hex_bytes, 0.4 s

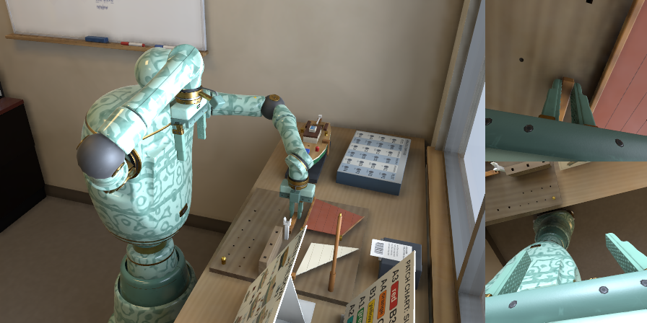R -132 522 988, 0 100 0, -32 0 -95, 110. L 175 928 1238, -1 100 0, 94 0 -33, 15. Base. Camera 1800, 0 50 87, 100 1 0

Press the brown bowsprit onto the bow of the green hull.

8008008008008008000008597F06C2800800800FFF800800800
